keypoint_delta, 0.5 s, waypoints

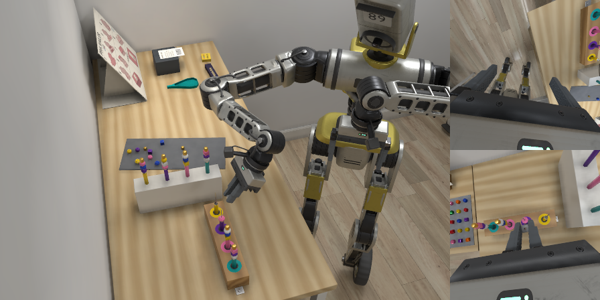R -6 925 777, -53 83 -18, -32 0 95, 14. L 317 773 764, 0 100 0, -96 0 28, 110. Base. Camera 1113, -1 69 72, 100 2 0

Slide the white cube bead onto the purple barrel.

R475510485498500505501500496 L500500500 B500500500
